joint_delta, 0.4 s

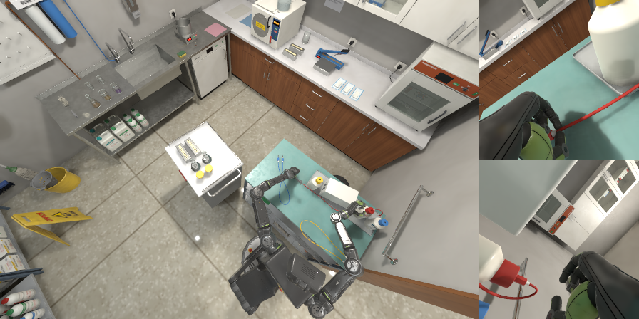R joints 111 -4 -123 66 -164 76 -152, 708 -24 235, 65 -75 13, 73 66 18, 12, tips 18 28 106, 17 66 108, 7 43 74, -10 40 66, -21 39 60. L joints 114 69 -120 81 90 -48 25, 567 465 19, 2 -9 -100, -99 -17 0, 0, tips 18 -36 106, 19 -53 108, 6 -44 67, -10 -41 60, -21 -40 54. Torso joints 294. Base. Camera -116 341 1513, 24 32 -91, 81 -59 1

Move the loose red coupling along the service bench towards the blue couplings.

R500501500500500500500499t500500500i500500500m500500500r500500499l501500499 L468512515450537517426501t500496498i501504498m500500500r500500500l500500500 B500500500
